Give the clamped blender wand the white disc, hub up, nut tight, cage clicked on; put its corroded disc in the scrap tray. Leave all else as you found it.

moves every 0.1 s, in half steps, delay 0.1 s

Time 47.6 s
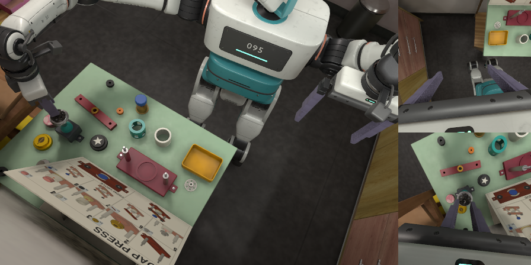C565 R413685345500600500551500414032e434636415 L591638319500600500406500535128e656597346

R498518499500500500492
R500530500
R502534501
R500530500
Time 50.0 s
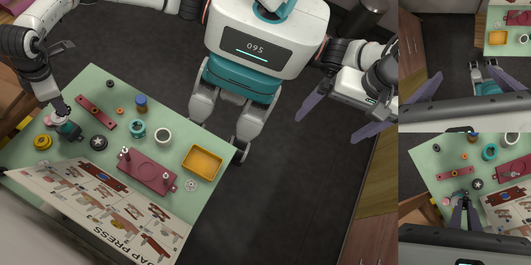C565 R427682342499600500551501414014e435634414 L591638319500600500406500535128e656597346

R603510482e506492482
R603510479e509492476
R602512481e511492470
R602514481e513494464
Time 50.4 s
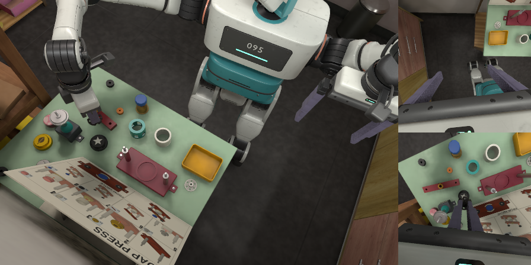C565 R449684337499600500551501414014e437632409 L591638319500600500406500535128e656597346

R602516481500498497500e515492461
R602518481
R602520481
R600522480
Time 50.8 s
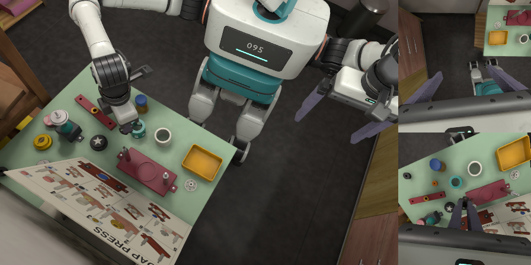C565 R469688334499600500552500415014e439631402 L591638319500600500406500535128e656597346

R600522480
R599524481e538488446
R599528481e542492444
R597528480e547498440
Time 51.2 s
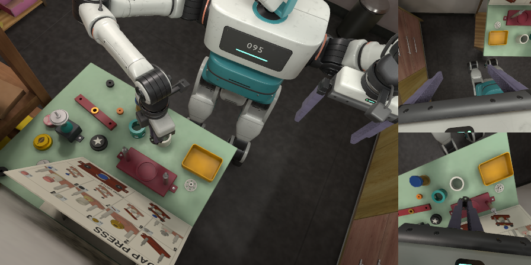C565 R494694329499600500552501415014e449629386 L591639319500600500406500535128e656597346

R596532482
R593538482
R590544482
R581548485
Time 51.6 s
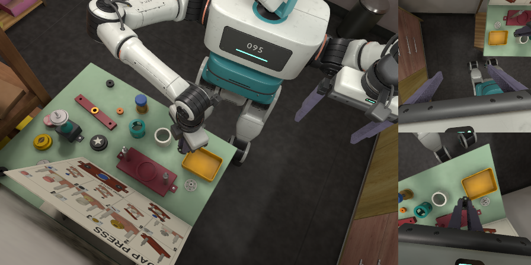C565 R515701325499600500552501415014e461631372 L591638319500600500406500535128e656597346

R566552488
R540544491498498499500
R518532496
R506516499
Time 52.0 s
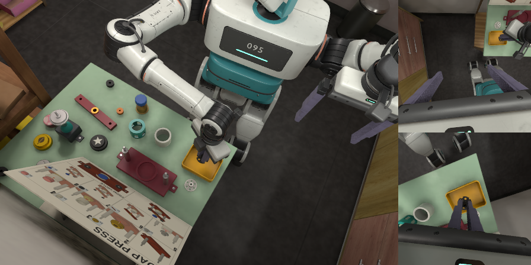C565 R528712322500600500553500415014e468635366 L591639319500600500406500535128e656597346

hold
hold
R498508499
R498518499
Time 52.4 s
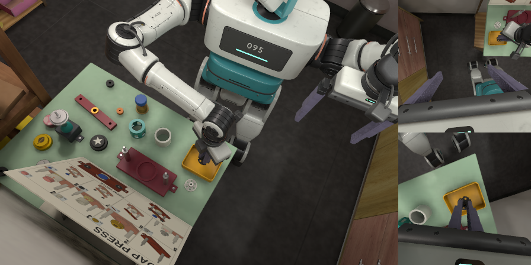C565 R528714322500600500553500415014e468636366 L591638319500600500406500535128e656597346

R500534500
R500544500
R500540500
R500532500
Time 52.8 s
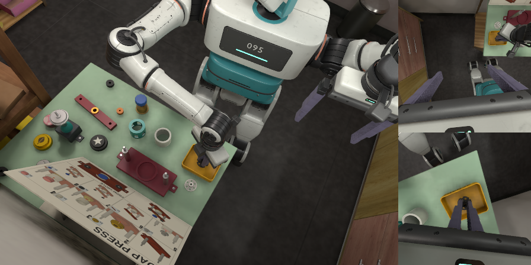C565 R528722322500600500553500415014e468640365 L591638319500600500406500535128e656597346

R500522500e501504498
R500514500
R500506500
hold
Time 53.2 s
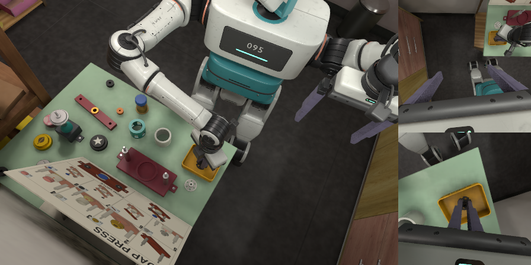C565 R528725322500600500553500415014e468641365 L591638319500600500406500535128e656597346

hold
R500502500500500500511
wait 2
R500502500
R500492500500500500504
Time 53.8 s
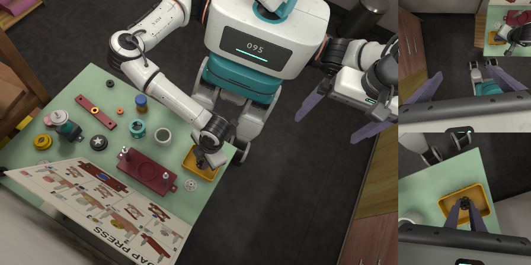C565 R528725322500600500553500415025e468641365 L591639319500600500406500535128e656597346

R500478500
R498468499500508500500
R498464496500524500500
R496468489500542500500
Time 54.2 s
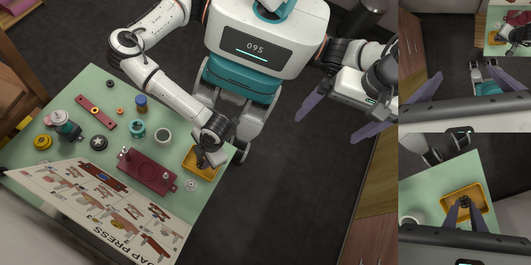C565 R528720322500600500548500413029e468638365 L591638319500600500406500535128e656597346

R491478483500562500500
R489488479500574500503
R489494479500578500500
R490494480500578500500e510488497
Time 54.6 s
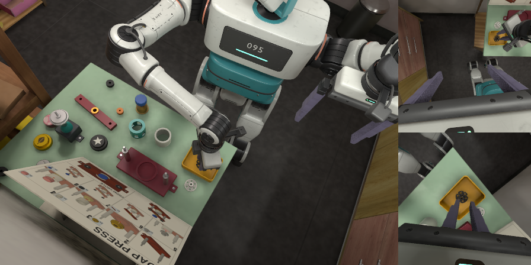C565 R526716318500600500502500400029e469636365 L591638319500600500406500535128e656597346

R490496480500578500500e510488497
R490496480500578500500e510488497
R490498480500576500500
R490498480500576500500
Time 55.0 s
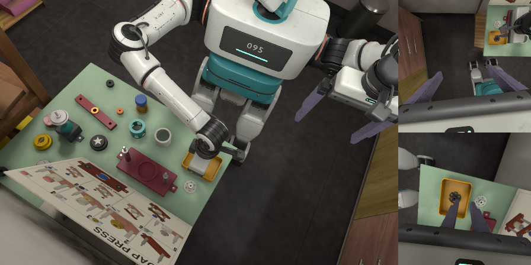C565 R524715314500600500451500413032e471634365 L591638319500600500406500535128e656597346

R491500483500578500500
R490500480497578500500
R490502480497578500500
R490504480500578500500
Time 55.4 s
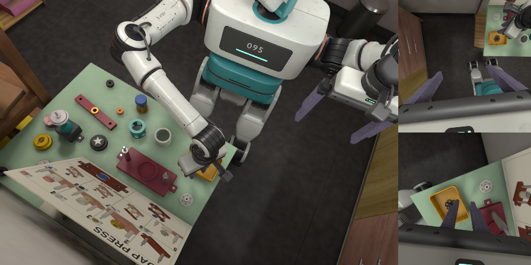C565 R522715309500600500408500461032e473633364 L591638319500600500406500535128e656597346

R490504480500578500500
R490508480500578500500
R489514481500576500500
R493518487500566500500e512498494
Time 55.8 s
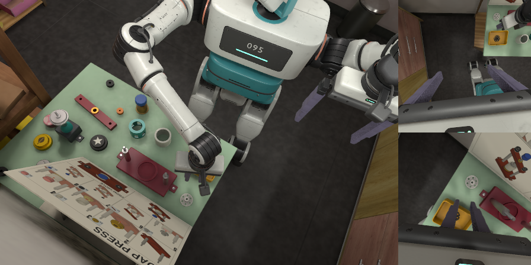C565 R519717305500600500402500520032e475633363 L591638319500600500406500535128e656597346

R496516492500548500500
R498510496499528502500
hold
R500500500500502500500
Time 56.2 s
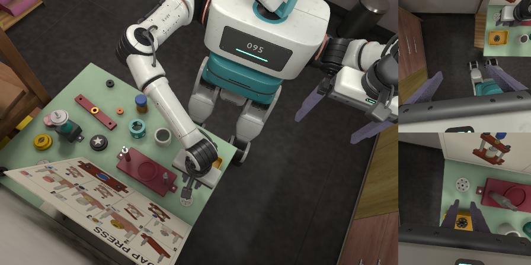C565 R518720303500600500413500550032e476633362 L591638319500600500406500535128e656597346

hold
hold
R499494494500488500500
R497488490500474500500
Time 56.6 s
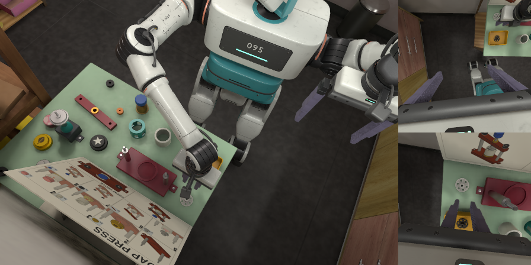C565 R518719303500600500413500549032e477633362 L591638319500600500406500535128e656597346

R496488482500456500500
R494490472500442500500
R494494469500434500500
R494500469500432500500
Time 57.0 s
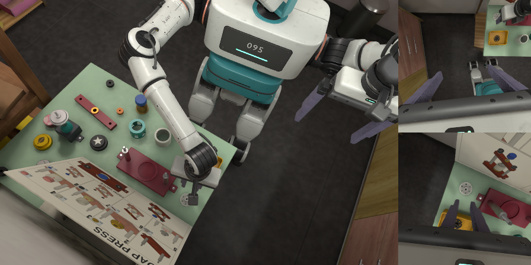C565 R517717298500600500401500515032e479636360 L591638319500600500406500535128e656597346

R492504468500432500500
R492508471500436500500
R495512478498450499500
R497514488498466499500
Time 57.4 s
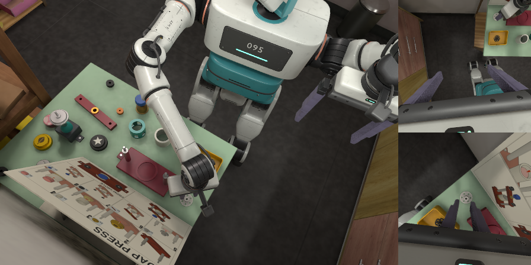C565 R516718292500600501406500466032e483641358 L591638319500600500406500535128e656597346

R498508493499484502500
hold
hold
hold
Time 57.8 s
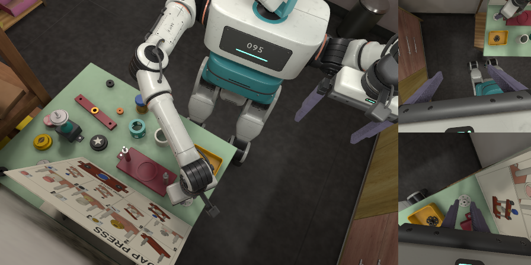C565 R515720291500600500410500456032e483641357 L591638319500600500406500535128e656597346

R500514500500500500492
R502526501
R502532501
R500526500
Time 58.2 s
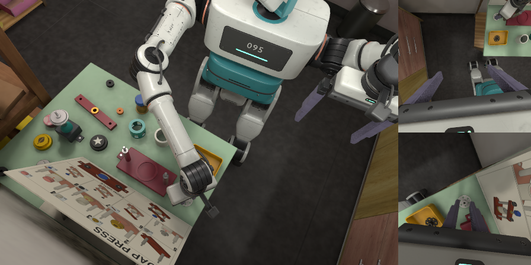C565 R516723291499600500410500456024e483644357 L591638319500600500406500535128e656597346

R500516500
hold
hold
R500498500500500500477
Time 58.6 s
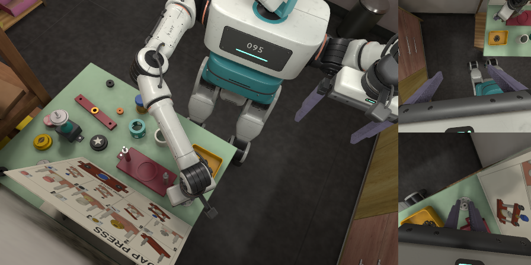C565 R516726291499600500410500456024e483645357 L591638319500600500406500535128e656597346

hold
hold
hold
hold
hold
